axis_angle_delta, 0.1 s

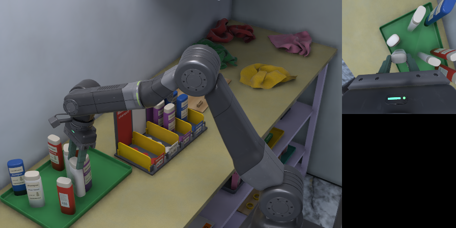R 640 201 173, 9 24 -97, 94 -34 0, 42. Base. Camera -276 1054 1212, 45 -68 -58, -83 -56 0

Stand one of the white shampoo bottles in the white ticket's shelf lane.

position: -3.0 -1.8 2.6; rotation: 0.00 0.00 -1.00 7.7; gripper: 3.8
base: 0.0 0.0 0.0
